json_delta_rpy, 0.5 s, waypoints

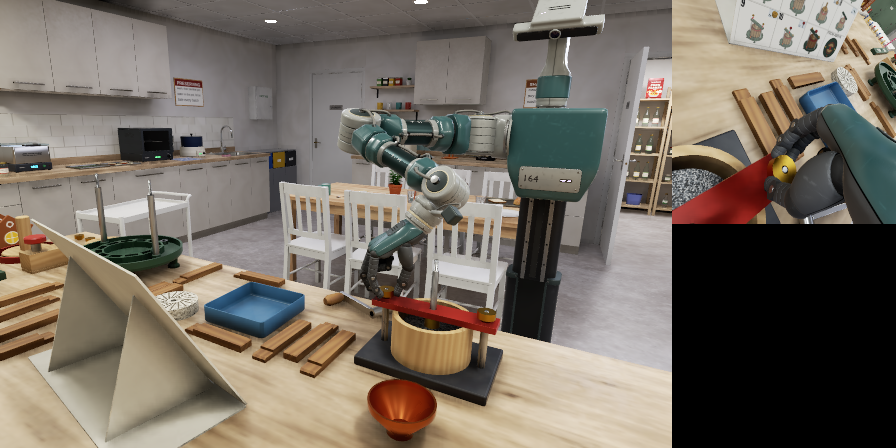R 537 -207 128, -1 0 -100, 56 -83 0, 20, tips 18 30 123, 24 63 124, 6 67 124, -10 40 63, -21 39 57. Base. Camera 1244 93 447, -84 -49 -24, -51 86 1

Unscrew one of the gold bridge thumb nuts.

{"arm": {"position": {"x": -1.0, "y": 0.1, "z": -0.3}, "rotation": {"roll": 1.1, "pitch": -0.8, "yaw": 62.5}, "grip": 0.05, "thumb": {"thumb_x": -2.8, "thumb_y": 23.5, "thumb_z": -8.3}, "index": {"index_x": -1.6, "index_y": -10.4, "index_z": -2.5}, "middle": {"middle_x": -0.2, "middle_y": -12.1, "middle_z": -3.6}, "ring": {"ring_x": 0.1, "ring_y": 0.6, "ring_z": -5.2}, "little": {"little_x": 0.2, "little_y": 1.2, "little_z": -3.3}}, "base": {"forward": -0.1, "left": 0.0, "turn_left": 0.0}}
